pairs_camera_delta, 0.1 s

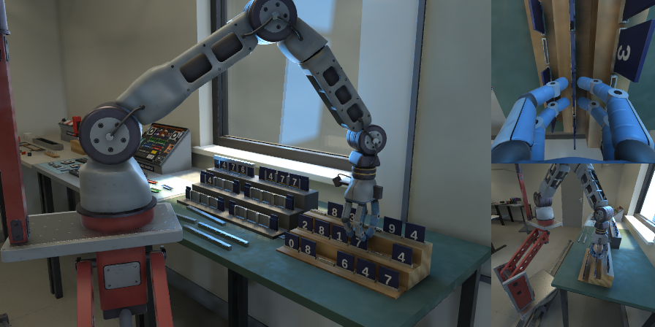R 300 181 1116, 0 97 22, 72 -15 67, 13, tips 18 -15 147, 18 14 146, -18 14 147, -18 -14 146. Base. Camera 516, 0 -98 -22

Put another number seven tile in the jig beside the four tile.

position x=+0 y=+13 z=+3 rotation rx=-0.2 ry=+0.1 rz=-0.3 thumb thumb_x=+0 thumb_y=+0 thumb_z=+0 index index_x=+0 index_y=+1 index_z=+0 middle middle_x=+0 middle_y=+0 middle_z=+0 ring ring_x=+0 ring_y=+0 ring_z=+0 | base forward=+0 left=+0 turn_left=+0.0
